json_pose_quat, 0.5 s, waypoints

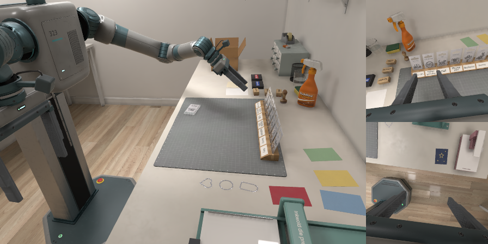R 366 -507 242, 0 0 -100, 0 -100 0, 128. L 788 268 143, 73 1 -69, 1 -100 -1, 59. Base. Camera 773 -828 564, -22 84 -49, 97 22 -7
{"right": {"position": [0.366, -0.507, 0.242], "rotation": [0.002, -1.000, 0.000, 0.001], "gripper": 0.128}, "left": {"position": [0.788, 0.268, 0.143], "rotation": [0.005, -0.919, -0.002, -0.395], "gripper": 0.059}, "base": [0.000, 0.000, 0.000]}

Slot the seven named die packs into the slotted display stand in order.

{"right": {"position": [0.366, -0.506, 0.242], "rotation": [0.001, -1.000, 0.000, 0.001]}, "left": {"position": [0.781, 0.257, 0.146], "rotation": [0.004, -0.920, -0.002, -0.393]}}
